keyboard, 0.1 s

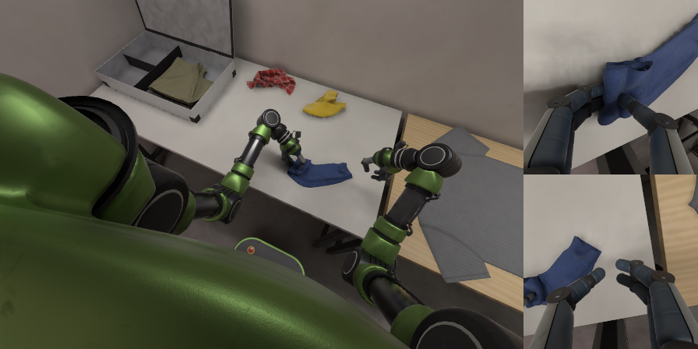R 407 654 322, 8 98 16, 81 3 -59, 14, tips 0 -16 146, 12 15 146, -12 15 146. L 146 756 406, 31 93 -22, 75 -38 -54, 17, tips 0 18 145, 12 -16 147, -12 -16 147. Base. Head 26 64. Camera 782, 0 90 43, 100 0 0

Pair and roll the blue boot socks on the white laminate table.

R> x1 L> x9 thumb 0 -1 0 middle 0 1 0
